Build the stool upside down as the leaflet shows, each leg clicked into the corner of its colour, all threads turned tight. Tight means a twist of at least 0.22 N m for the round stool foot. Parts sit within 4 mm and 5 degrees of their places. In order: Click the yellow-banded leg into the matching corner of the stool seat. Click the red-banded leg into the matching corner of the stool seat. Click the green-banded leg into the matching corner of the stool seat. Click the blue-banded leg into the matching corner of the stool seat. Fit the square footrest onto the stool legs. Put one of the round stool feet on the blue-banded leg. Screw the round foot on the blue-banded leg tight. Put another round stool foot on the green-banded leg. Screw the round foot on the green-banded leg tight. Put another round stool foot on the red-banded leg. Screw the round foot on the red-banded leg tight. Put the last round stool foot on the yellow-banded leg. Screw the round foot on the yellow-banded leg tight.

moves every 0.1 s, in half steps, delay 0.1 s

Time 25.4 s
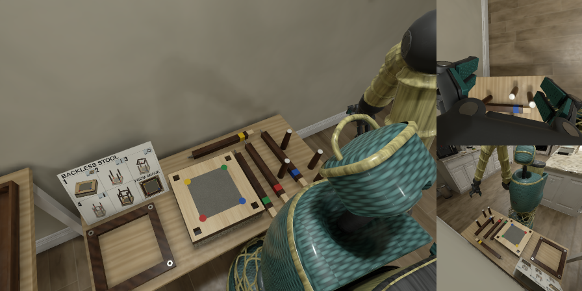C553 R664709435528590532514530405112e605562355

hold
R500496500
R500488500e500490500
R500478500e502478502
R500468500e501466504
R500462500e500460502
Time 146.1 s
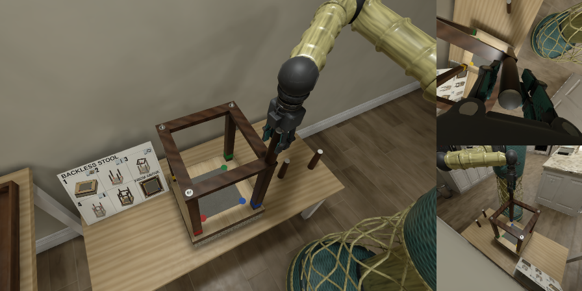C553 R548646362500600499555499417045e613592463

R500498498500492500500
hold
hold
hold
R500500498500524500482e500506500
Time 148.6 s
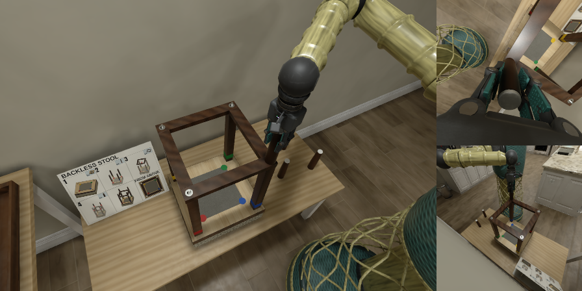C553 R548646362500600500443500582031e614588463

R496500498500602500500
R496500498500602500500e500500502
R498500498500600502500
R498500498500600502500
R498500498500602500500
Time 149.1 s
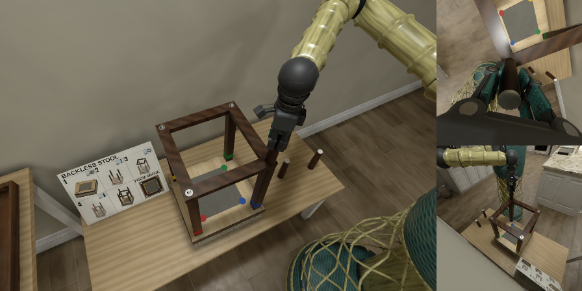C553 R548646362501600500533500594031e614587463

R498500498498602500500e502498500
R498500498498600502500
R498500498500602502500
R498500498500602500500e500498500
R498500498500600500514
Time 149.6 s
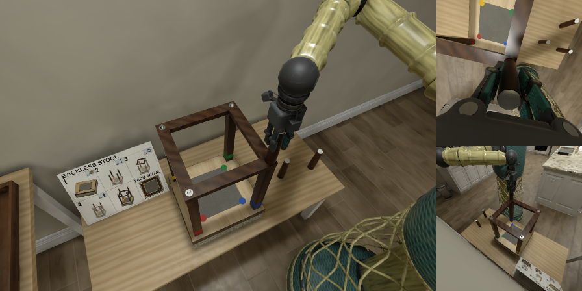C553 R548646362500600500596500528031e614585463

R498500498500558500500
R498500498500498500500
R500498498500446500500
R500498500500414500500e500510502
R500500500500400500500
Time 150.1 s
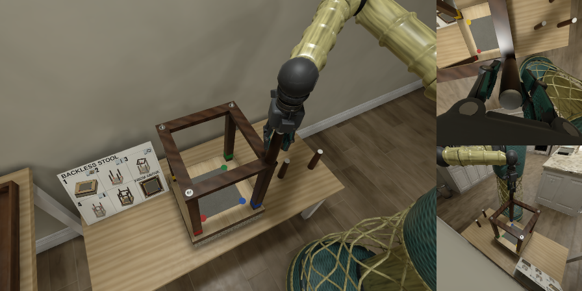C553 R548646362500600500600500501045e614585462

R500502500500398500500
R500500498500400500500
R500498498502400502500e500504500
R500498498502398502500
R502500498500400500500e500512502
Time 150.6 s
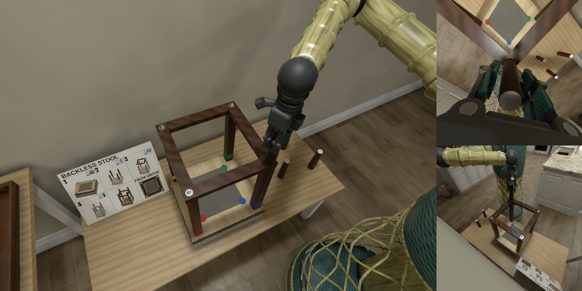C553 R548646362500600500558500582045e614586463

R500500500500400500500
R500500500500400500500
R500498498500398500500
R500498498502400500500e498504500
R500500498502400500500
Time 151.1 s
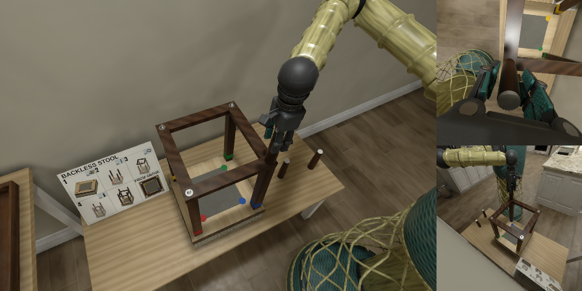C553 R548646362500600499477501597045e614587463

R500500498500400500500
R500500500500400500500e502506502
R500500500500398500500
R500500498500400500500e498508500
R500500498502400500500
